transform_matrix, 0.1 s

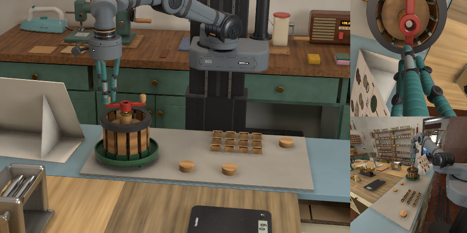R 568 -315 219, 1 0 -100, 51 86 0, 20. Camera 2239 97 894, -91 -11 -40, -12 99 1
matrix: -0.861 0.509 0.006 0.568 0.509 0.861 0.001 -0.315 -0.005 0.004 -1.000 0.219; gripper: 0.020

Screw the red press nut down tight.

matrix: -0.863 0.505 -0.006 0.529 0.505 0.863 0.005 -0.311 0.007 0.002 -1.000 0.218; gripper: 0.014
